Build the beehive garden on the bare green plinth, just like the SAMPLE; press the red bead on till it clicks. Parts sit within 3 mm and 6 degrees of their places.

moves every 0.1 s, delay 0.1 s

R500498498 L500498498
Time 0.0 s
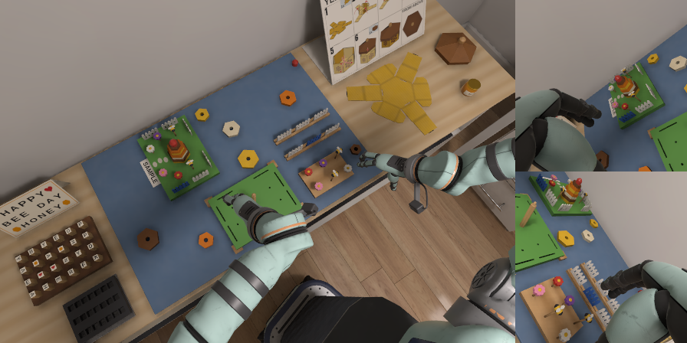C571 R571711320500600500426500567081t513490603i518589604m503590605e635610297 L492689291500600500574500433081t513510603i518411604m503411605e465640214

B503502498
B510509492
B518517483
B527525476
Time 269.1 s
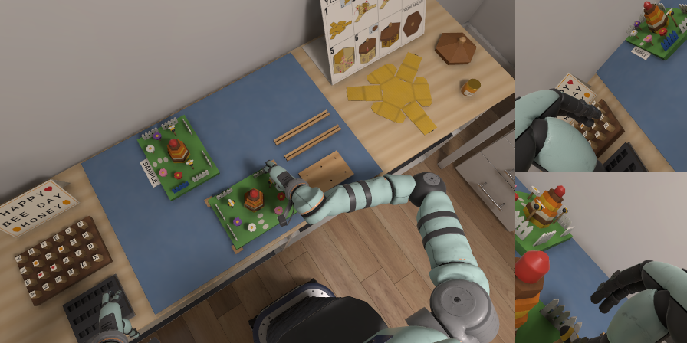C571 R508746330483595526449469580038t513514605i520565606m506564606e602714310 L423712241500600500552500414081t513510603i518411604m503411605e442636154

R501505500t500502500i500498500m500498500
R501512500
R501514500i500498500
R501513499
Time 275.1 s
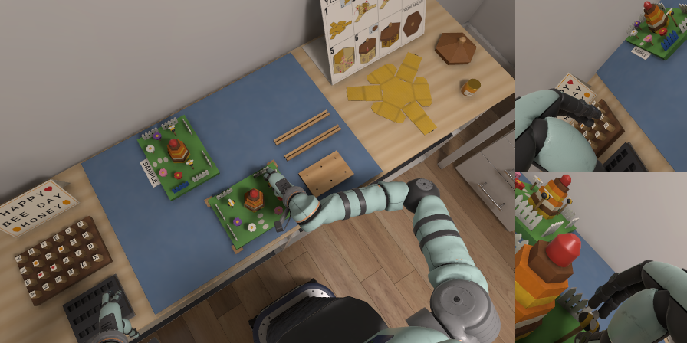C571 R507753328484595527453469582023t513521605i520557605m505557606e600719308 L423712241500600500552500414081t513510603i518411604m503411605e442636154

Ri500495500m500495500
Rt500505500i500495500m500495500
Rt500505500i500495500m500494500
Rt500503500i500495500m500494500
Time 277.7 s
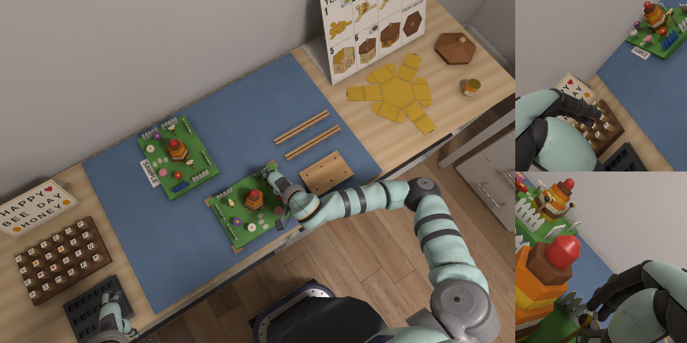C571 R506753329483595527450469580021t513522605i520555605m505556605e600718308 L423712241500600500552500414081t513510603i518411604m503411605e442636154

hold
hold
hold
hold
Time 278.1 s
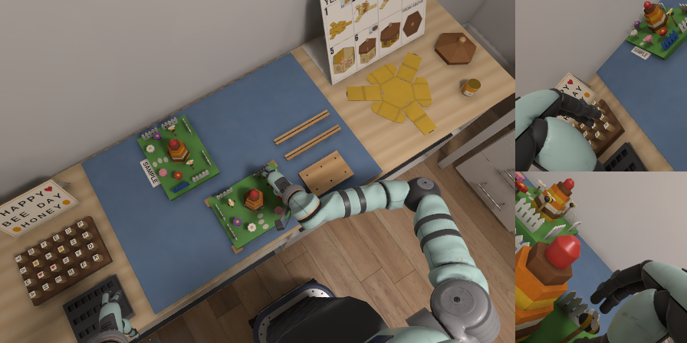C571 R506753329483595527450469580037t513514605i520564605m505564605e600718308 L423712241500600500552500414081t513510603i518411604m503411605e442636154

hold
hold
hold
hold
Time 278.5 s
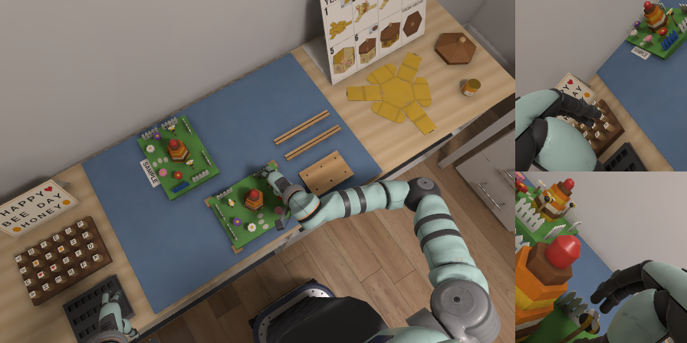C571 R506753329483595527450469580038t513514605i520564605m505565605e600718308 L423712241500600500552500414081t513510603i518411604m503411605e442636154

hold
hold
hold
hold
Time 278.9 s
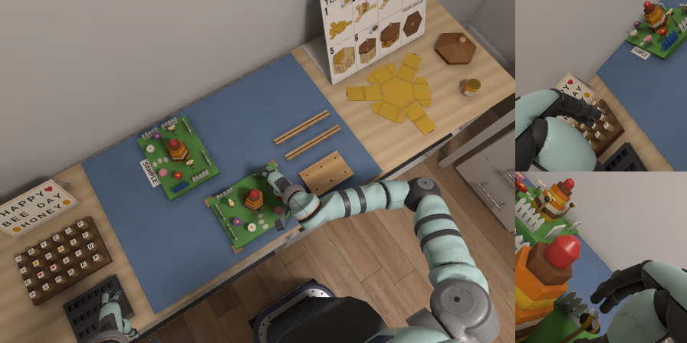C571 R506753329483595527450469580038t513514605i520564605m505565605e600718308 L423712241500600500552500414081t513510603i518411604m503411605e442636154

hold
R504485500499500500500
R508471501
R520466502498500499500e515478509
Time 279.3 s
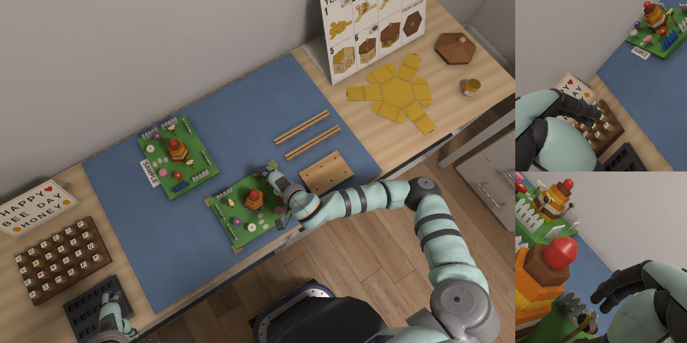C571 R507750329483595526450469581038t513514605i520564605m505565605e601717309 L423712241500600500552500414081t513510603i518411604m503411605e442636154

R532466503497500497500
R540470504496500497500
R544474505496500497500
R546476506495501497500
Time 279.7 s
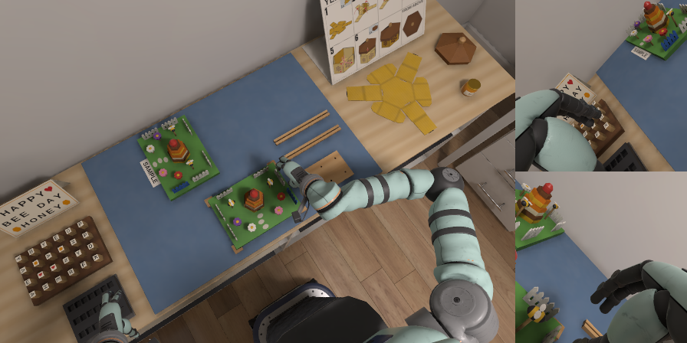C571 R519737330486596522449474582038t513514605i520564605m505565605e612706311 L423712241500600500552500414081t513510603i518411604m503411605e442636154

R546477506495501497500
R546478505495501497500
R546478505495501496500
R546478505495500496500
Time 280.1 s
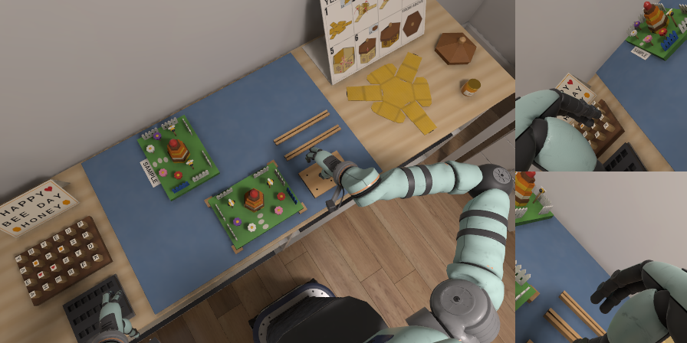C571 R539727332490598516449481584038t513514605i520564605m505565605e631692307 L423712241500600500552500414081t513510603i518411604m503411605e442636154

R546477505495500497500
R546477505495501497500
R546478506495501497500
R546478506495501497500
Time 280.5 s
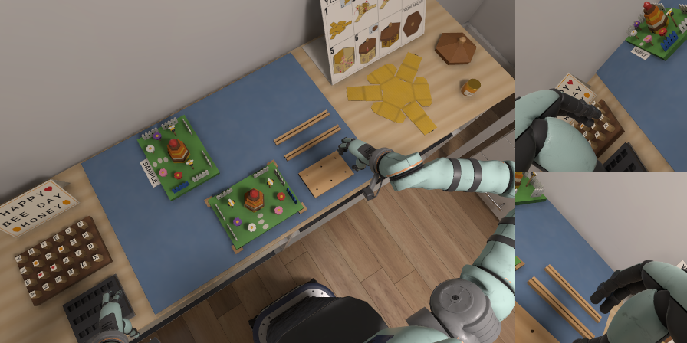C571 R560718334495599509448490585038t513514605i520564605m505565605e647673295 L423712241500600500552500414081t513510603i518411604m503411605e442636154

R544477505495500497500
R539479504496500497500
R532483504497501498500
R519490502
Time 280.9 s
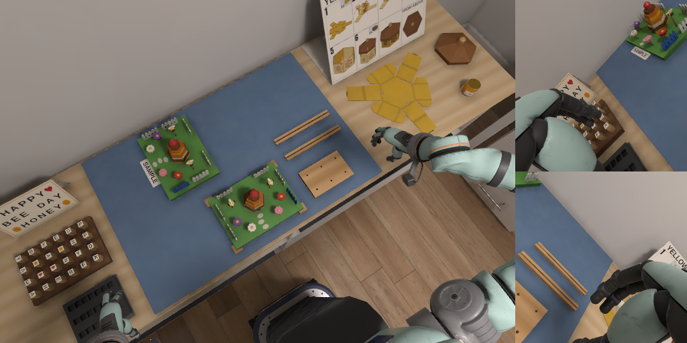C571 R579709336499600502448498586038t513514605i520564605m505565605e654652277 L423712241500600500552500414081t513510603i518411604m503411605e442636154

hold
hold
hold
hold
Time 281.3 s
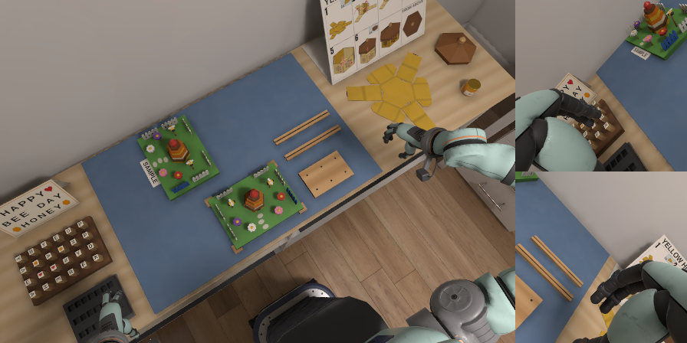C571 R583707337499600500449499586038t513514605i520564605m505565605e654648273 L423712241500600500552500414081t513510603i518411604m503411605e442636155

hold
hold
R500499498
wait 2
R485507492500495500500i500501501
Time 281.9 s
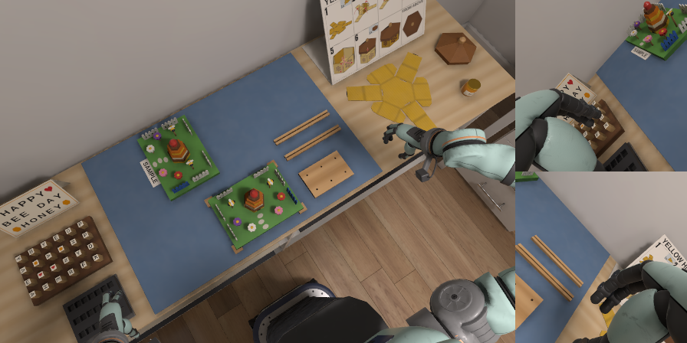C571 R583707337500600500449499586038t513514605i520564605m505565605e654648273 L423712241500600500552500414081t513510603i518411604m503411605e442636154

R469515486500490500500
R460520483500487500500i500501500
R457522482500486500500e490545539
R456522481500486500500e483547539
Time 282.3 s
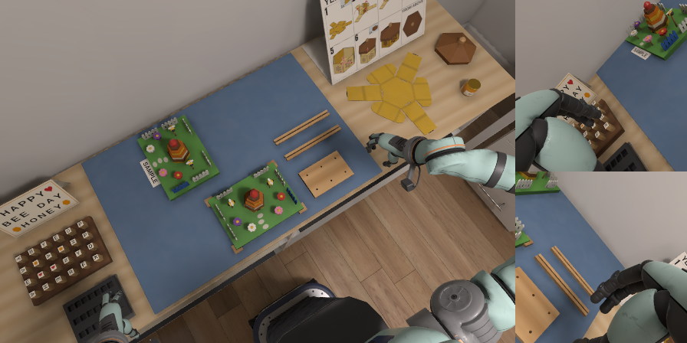C571 R572713332500600500438500579038t513514605i520565606m505565605e653659283 L423712241500600500552500414081t513510603i518411604m503411605e442636154

R455521480500486500500e477546537
R455522480500486500500e470545534
R455522480500485501500e467541529
R455522480500485501500
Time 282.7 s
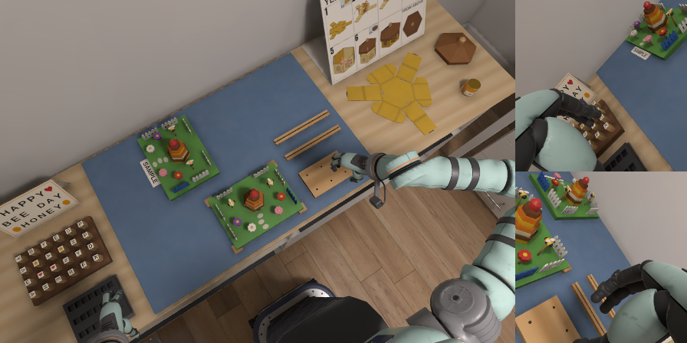C571 R552723324501600500423501564039t513514605i520565605m505565605e643679299 L423712241500600500552500414081t513510603i518411604m503411605e442636154

R455522481500486500500
R456522481500486501500
R456522481500486501500
R458525482500486501500
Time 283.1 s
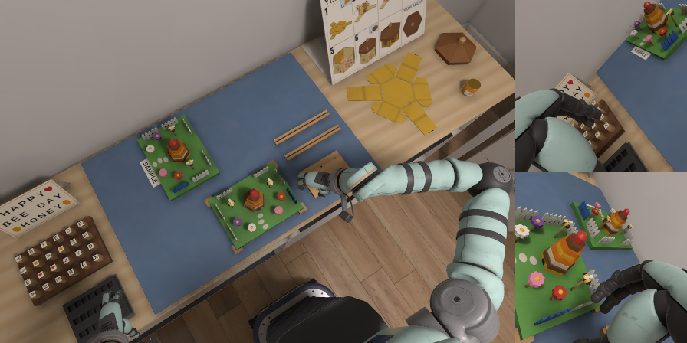C571 R531734316501600500411501545039t513514605i520565605m505565605e626695309 L423712241500600500552500414081t513510603i518411604m503411605e442636154

R462528483500487501500
R473532487500491501500
R484531492501495501500
R494519497
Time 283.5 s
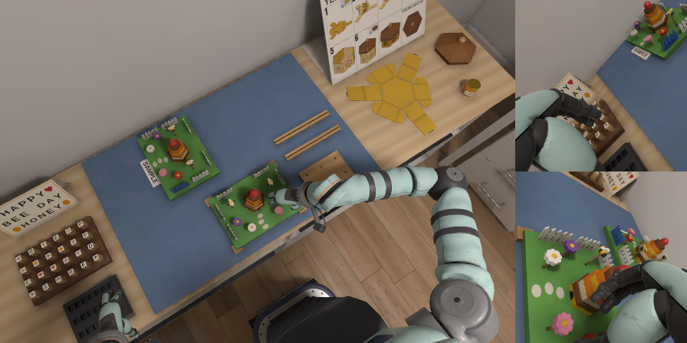C571 R514747309501600499404501527039t513514605i520565605m505565605e610708311 L423712241500600500552500414081t513510603i518411604m503411605e442636154

R500506499500499500500
hold
hold
hold
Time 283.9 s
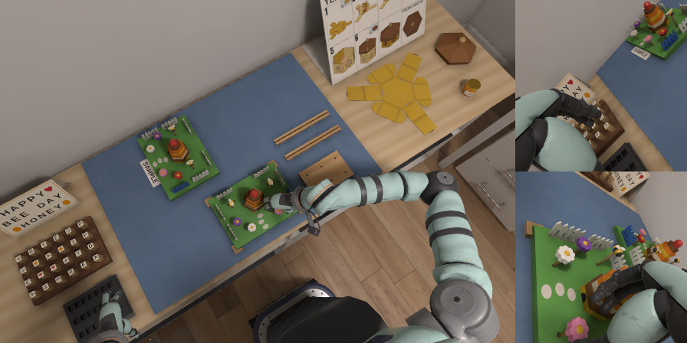C571 R512752308501600500403501525039t513514605i520565605m505565605e608711310 L423712241500600500552500414081t513510603i518411604m503411605e442636154

hold
R501498501
hold
R501498501
hold
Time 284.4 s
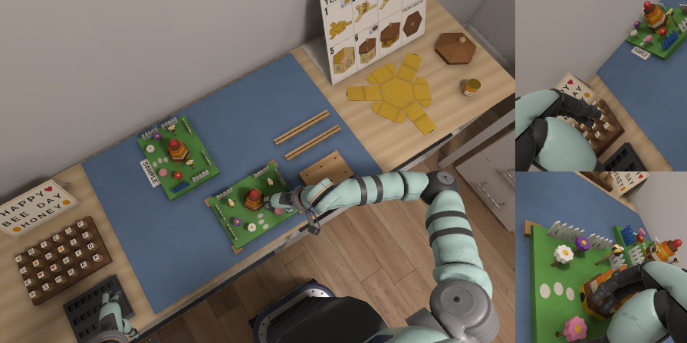C571 R512752309500600500403500525039t513514605i520565605m505565605e608711310 L423712241500600500552500414081t513510603i518411604m503411605e442636154

hold
hold
R501506499t500502500i500499500m500499500
R502513499500499500500t500509499i499496500m500496499
R502514499t500503500i500499500m500499500
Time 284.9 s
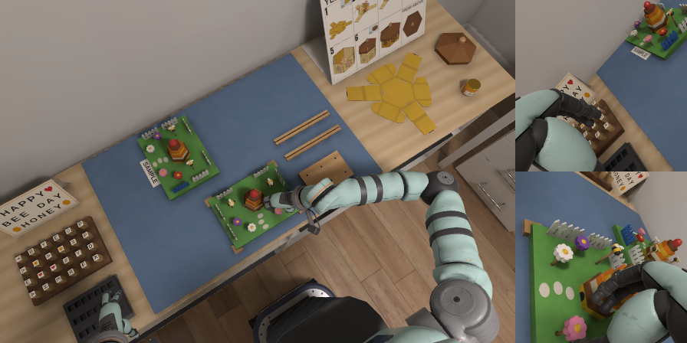C571 R512753309500600500403500525038t513514605i520565605m505565605e608712310 L423712241500600500552500414081t513510603i518411604m503411605e442636154

R501513500t500499500i500499500
R501507500
R501501499
Rt500499500
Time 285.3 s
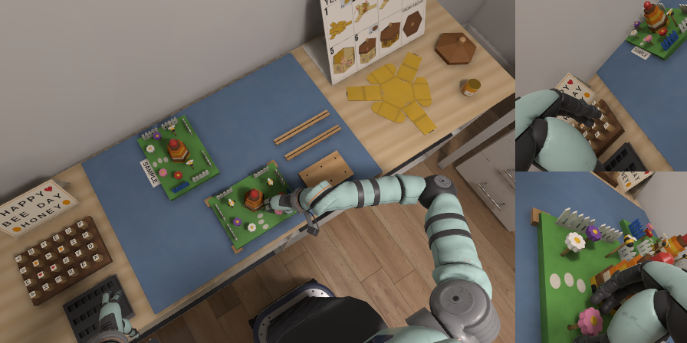C571 R512759309501600500403501524034t513517604i520563605m505563605e609715309 L423712241500600500552500414081t513510603i518411604m503411605e442636154

hold
Rt500503500i500497500m500497500
Rt500505500i500495500m500495500
Rm500495500
Rt500505500i500495500m500495500
Rt500504500i500495500m500495500
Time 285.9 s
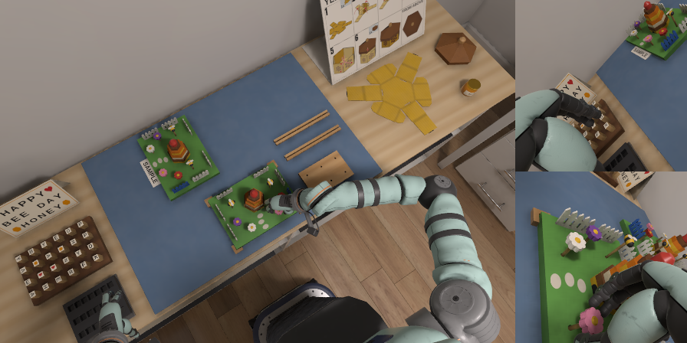C571 R512759309501600500403501524027t513519605i520559605m505559605e609715309 L423712241500600500552500414081t513510603i518411604m503411605e442636154

Rt500504500i500495500m500495500
Rt500504500i500495500m500495500
Rt500502500i500499500m500499500
Rt500505499m500499499
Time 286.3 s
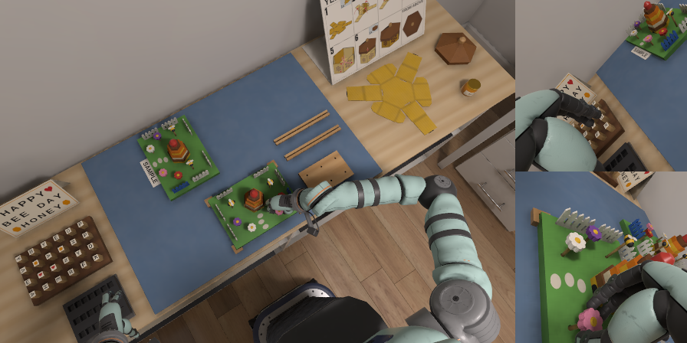C571 R512759309501600500403501524020t513522605i521554606m505554606e609715309 L423712241500600500552500414081t513510603i518411604m503411605e442636154

R501498497i499499499
R501498495t500507498i499496499m500496498
R501498497500500501500m500496499
hold
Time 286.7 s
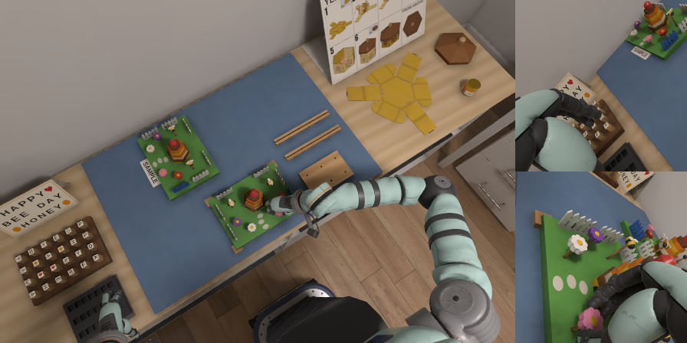C571 R512759308500600500403500524019t512523605i520555605m505554605e609715309 L423712241500600500552500414081t513510603i518411604m503411605e442636154

R501499499
hold
hold
hold
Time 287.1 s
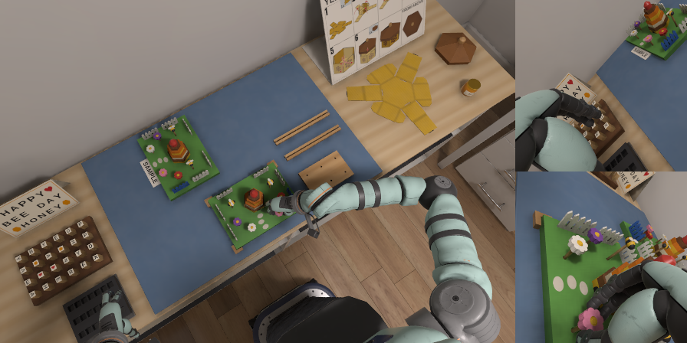C571 R512759308500600500403500524019t512523604i520555605m505554605e609715308 L423712241500600500552500414081t513510603i518411604m503411605e442636154

Rt501503500i500498500m500498500
Rt501500500i500499500m500499500
Rt500499500i500501500m500501500
Rt500499500i500502500m500502500
Rt500498500i500503500m500503500
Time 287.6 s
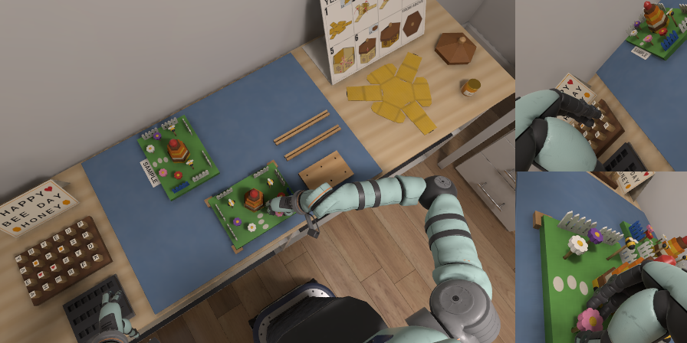C571 R512759308500600500403500524021t513521605i520556606m505555606e609715308 L423712241500600500552500414081t513510603i518411604m503411605e442636154

Rt500497500i500503500m500503500
Rt500492500i500508500m500509500
hold
Rt500495500
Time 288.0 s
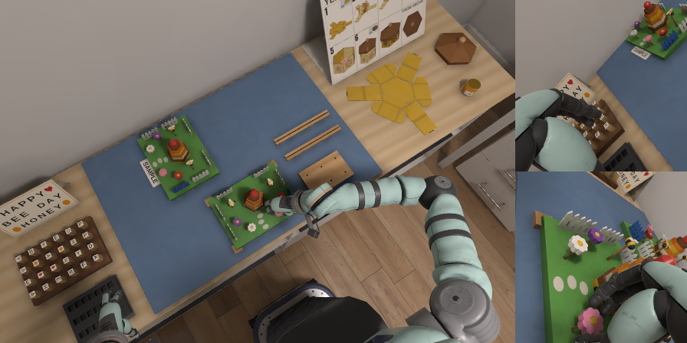C571 R512759308500600500403500524032t513517605i520561606m505561606e609715308 L423712241500600500552500414081t513510603i518411604m503411605e442636154

hold
hold
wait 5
R501499501500496500500
R501499502500492500500
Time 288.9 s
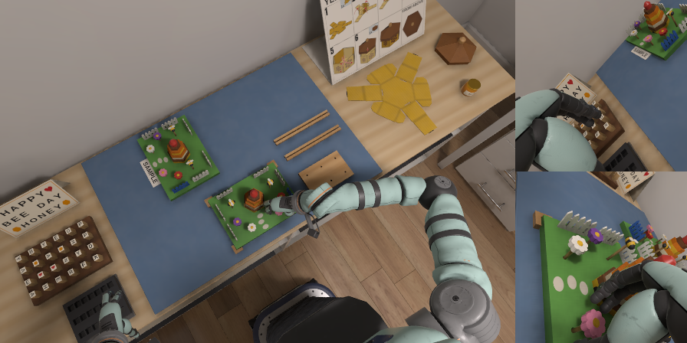C571 R512759308500600500403500524039t512513605i520565606m505565606e609715308 L423712241500600500552500414081t513510603i518411604m503411605e442636154

R501499501500494500500
hold
R501498500
hold
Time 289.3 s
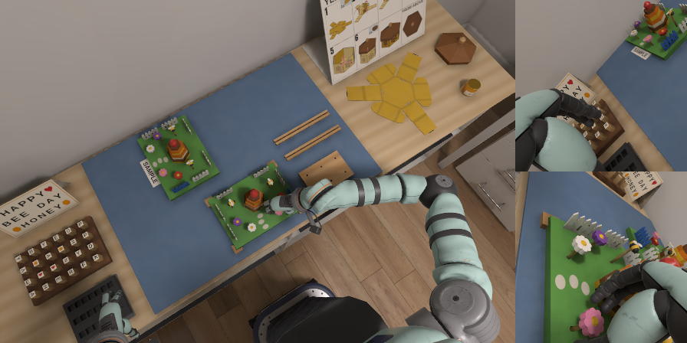C571 R512759309500600500401500517039t512513605i520565606m505565606e609714309 L423712241500600500552500414081t513510603i518411604m503411605e442636154

Rt500504500i500496500m500496500
Rt500506500i500493500m500494500
Rt500506500m500494500
Rt500506500i500493500m500494500
Rt500505500i500493500m500494500
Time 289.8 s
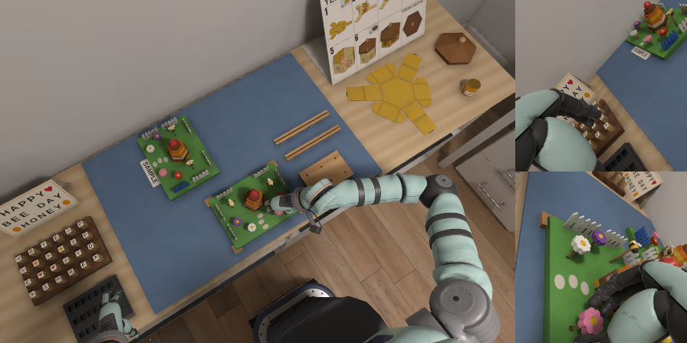C571 R512759309500600500401500517028t513519605i520558606m505559606e609714309 L423712241500600500552500414081t513510603i518411604m503411605e442636154

Rt500505500i500493500m500494500
Rt500505499i499493499m500494499
Rt500502499i499497499m500498499
Rt500506499i499497499m500498499
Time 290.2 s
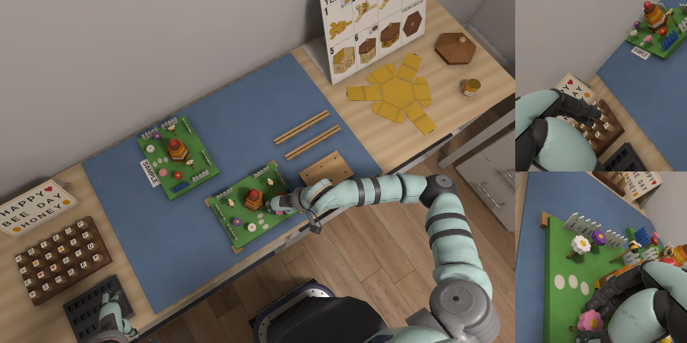C571 R512759309500600500401500517019t513521605i520552606m505554606e609714309 L423712241500600500552500414081t513510603i518411604m503411605e442636154

R501498498500504500500i500498499
R501498497500508500500
R500498497500506500500t501505499m500498499
hold
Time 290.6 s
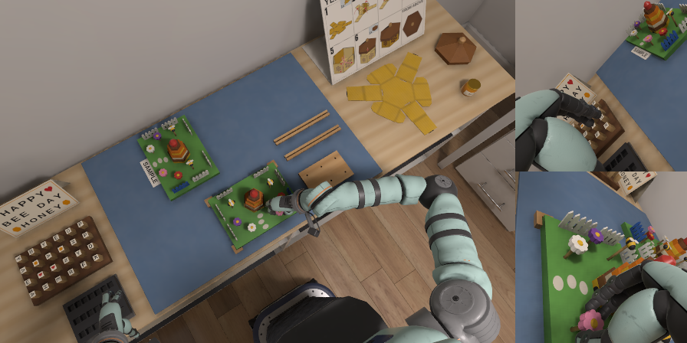C571 R512759308500600500403500524019t512522605i521552606m505554606e609715309 L423712241500600500552500414081t513510603i518411604m503411605e442636154

hold
hold
R501499500500496500500
R500499499501492500500
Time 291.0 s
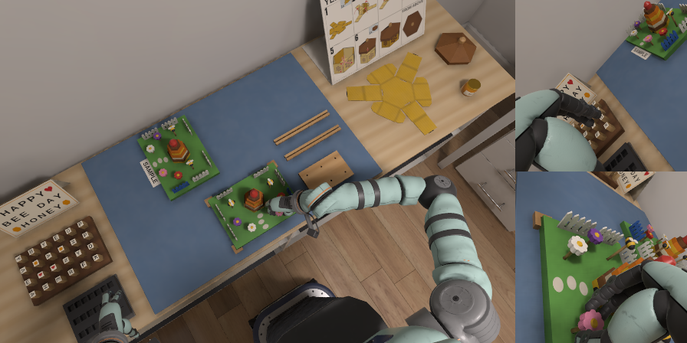C571 R512759308500600500403500524019t513522605i521552605m505554606e609715309 L423712241500600500552500414081t513510603i518411604m503411605e442636154

R500498499500494500500
hold
hold
hold
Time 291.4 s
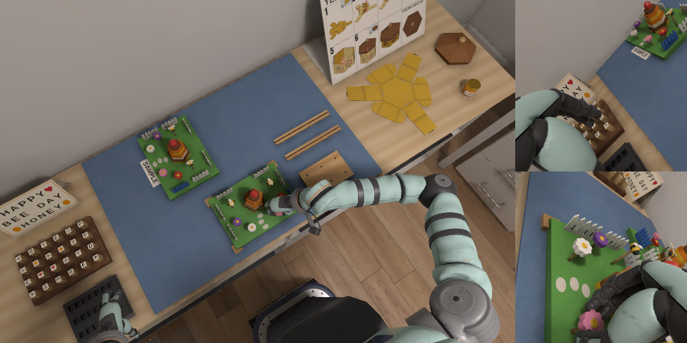C571 R512759308500600500401500517019t513522605i521552605m505554606e609714309 L423712241500600500552500414081t513510603i518411604m503411605e442636154

Rt500502500i500499500m500499500
Rt500499500i500499500m500499500
Ri500501500m500501500
Rt500499500i500502500m500502500
Rt500498500i500503500m500503500
Rt500497500i500504500m500503500
